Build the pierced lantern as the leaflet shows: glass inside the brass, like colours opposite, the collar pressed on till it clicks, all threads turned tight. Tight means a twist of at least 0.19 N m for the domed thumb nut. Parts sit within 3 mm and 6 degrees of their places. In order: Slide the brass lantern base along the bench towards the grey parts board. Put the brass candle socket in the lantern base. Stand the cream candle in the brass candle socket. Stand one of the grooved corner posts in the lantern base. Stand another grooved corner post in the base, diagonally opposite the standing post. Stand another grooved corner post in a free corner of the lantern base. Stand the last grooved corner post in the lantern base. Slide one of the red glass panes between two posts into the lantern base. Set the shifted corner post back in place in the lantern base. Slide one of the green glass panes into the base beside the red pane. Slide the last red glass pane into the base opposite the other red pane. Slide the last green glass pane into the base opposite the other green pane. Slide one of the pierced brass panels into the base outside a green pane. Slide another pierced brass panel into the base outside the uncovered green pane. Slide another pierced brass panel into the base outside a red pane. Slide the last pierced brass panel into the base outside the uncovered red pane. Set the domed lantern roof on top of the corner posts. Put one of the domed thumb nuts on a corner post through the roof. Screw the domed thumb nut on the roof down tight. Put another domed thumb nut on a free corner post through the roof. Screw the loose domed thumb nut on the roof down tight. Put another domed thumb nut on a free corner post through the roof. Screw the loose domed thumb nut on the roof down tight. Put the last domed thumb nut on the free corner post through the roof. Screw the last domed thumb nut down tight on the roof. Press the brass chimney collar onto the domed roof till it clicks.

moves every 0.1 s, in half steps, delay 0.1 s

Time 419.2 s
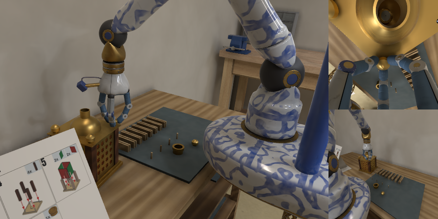C523 R466596446500600500503500600018t500482647i516508646m487508646e529483435

R500498500500502500500
R500498500500516500500
R500496500500532500500m518481485
R499496498500540500500
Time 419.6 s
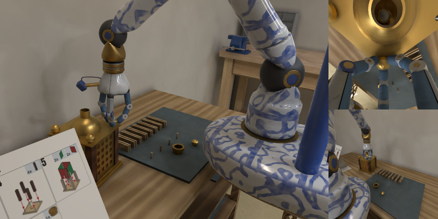C523 R466596446500600500515500599018t500482647i517507646m487509646e529483434

R499494498500538500500
R499494498500524500500i479492489m517480485
R500494500501510502500
hold
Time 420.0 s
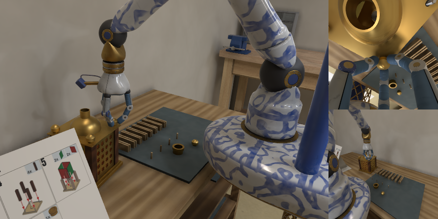C523 R466596446500600500532500595018t500482647i517506646m488509646e529483433

Ri479493489m516479485
R497494500500502500500
R497494500500512500500
R498494501500522500500i478494489m516478485
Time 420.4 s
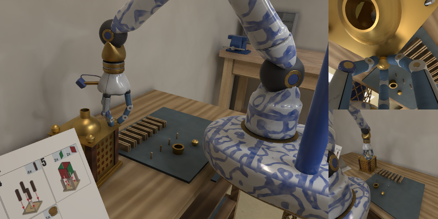C523 R466596446500600500535500594018t500482647i517506646m488509646e529483432

R498494501500528500500
R497494500500528500500
R497494500500518500500
Ri478495489m515477484
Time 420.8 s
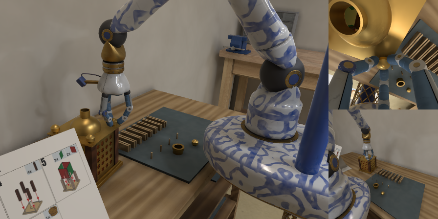C523 R466596446501600500549500587018t500482647i517507646m488509646e528484431

hold
R498494501
R500500500500500500500
Ri478496490m515476485
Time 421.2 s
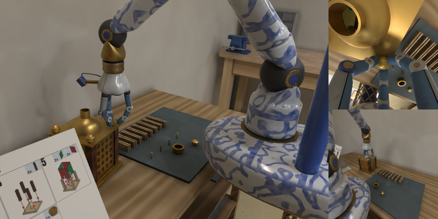C523 R466596446501600500549500587018t500482647i517507646m487509646e528484431

hold
hold
R500500500500500500500
hold
Ri477492488m517497492
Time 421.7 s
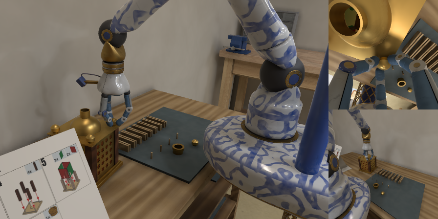C523 R465596445500600500548500588016t500485646i516510647m489489640e528484431

Rt500516491i477487486m508509501
Rt500514492i479488487m515509495
Rt500510494i484491491m510503495
Rt500503499i494497498m503502499
Rt500498500i500501500m498501500
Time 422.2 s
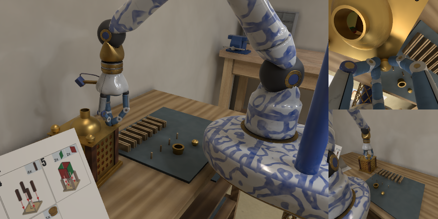C523 R465596445500600500549500587016t500485646i516510647m490489638e528484431

Rt500498500i501501500m497502500
Rt500498500i501502500m497503501
Rt500499499i501502499m497503501
Rt500496499i504503499m493508503
